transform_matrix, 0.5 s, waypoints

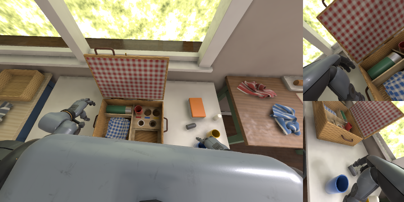R 210 -303 900, 13 -16 -98, 77 64 0, 71, tips 17 -13 122, 29 106 124, 6 44 75, -13 40 66. L 323 393 980, 10 0 -99, -99 -5 -10, 76, tips 17 -1 123, 28 -92 125, 6 -93 124, -17 -93 121. Base. Head 6 63. Camera 113 6 1600, 45 5 -89, 10 -99 0
right matrix: -0.631 0.765 0.128 0.210 0.749 0.644 -0.157 -0.303 -0.202 -0.003 -0.979 0.900; gripper: 0.071; thumb: 0.017 -0.013 0.122; index: 0.029 0.106 0.124; middle: 0.006 0.044 0.075; ring: -0.013 0.040 0.066
left matrix: 0.046 -0.994 0.102 0.323 -0.999 -0.047 0.000 0.393 0.005 -0.102 -0.995 0.980; gripper: 0.076; thumb: 0.017 -0.001 0.123; index: 0.028 -0.092 0.125; middle: 0.006 -0.093 0.124; ring: -0.017 -0.093 0.121
base: 0.000 0.000 0.000
head: 0.101 1.098

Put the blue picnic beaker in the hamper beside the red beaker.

right matrix: -0.631 0.765 0.128 0.218 0.749 0.644 -0.157 -0.302 -0.202 -0.003 -0.979 0.867; gripper: 0.057; thumb: 0.017 -0.003 0.125; index: 0.027 0.092 0.126; middle: 0.006 0.044 0.074; ring: -0.013 0.041 0.066
left ring: -0.017 -0.094 0.121
head: 0.088 1.095
